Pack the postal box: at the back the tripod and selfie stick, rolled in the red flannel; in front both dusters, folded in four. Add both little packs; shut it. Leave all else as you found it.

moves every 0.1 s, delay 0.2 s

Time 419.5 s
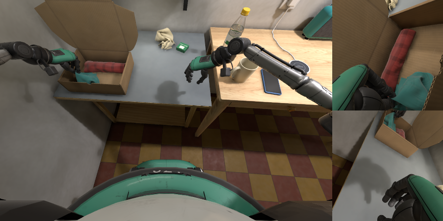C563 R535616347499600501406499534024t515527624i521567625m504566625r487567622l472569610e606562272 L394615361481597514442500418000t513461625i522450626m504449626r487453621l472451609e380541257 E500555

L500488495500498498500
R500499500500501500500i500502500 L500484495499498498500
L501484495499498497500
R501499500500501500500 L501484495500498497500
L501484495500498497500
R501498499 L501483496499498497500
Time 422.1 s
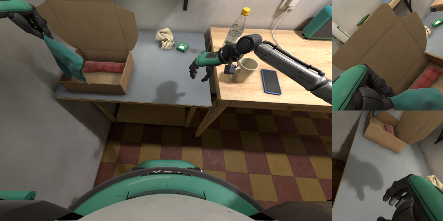C563 R539609346498600502412497548030t515524624i521569625m504569625r487570622l472572610e611560268 L399569357503599515463515408000t513460625i522450626m504449626r487453621l472451609e375531246 E500555

R506491497501505501500 L510475500504497498500
R507491497501506501500 L515473500504497499500
R508491498501506502500 L519472499504497499500
R508490498501506502500 L523474500505498498500e499495500
R509490497501506501500 L524476500505498498500e500494501
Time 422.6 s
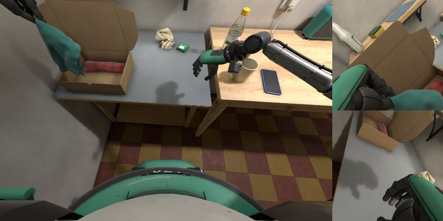C563 R541605346496600503417495555030t515524624i521569625m504569625r487570622l472572610e614557265 L404556358506598521469522407000t513460625i522450626m504449626r487453621l472451609e375529245 E500555

R508491497501505501500 L525482499505497499500
R507492498501505502500 L525489499504497499500
R506493498501505501500 L526495500502498499500
R506494498501504501500 L526498500501499499500
R506494498501503501500 L527499500500499500500
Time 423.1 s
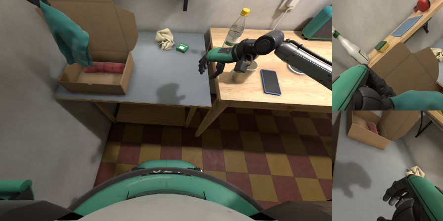C563 R546601345493600506423491563030t515524624i521569625m504569625r487570622l472572610e618554260 L416545358507595529475530408000t513460625i522450626m504449626r487453621l472451609e375528246 E500555

R505494498501503501500 L528499499500498500500
R505494499501503501500 L530500499
R505495499501502501500 L531500499500499500500
R504495498500502501500 L532500499500499500500
R504495498501503501500 L532500499500498500500
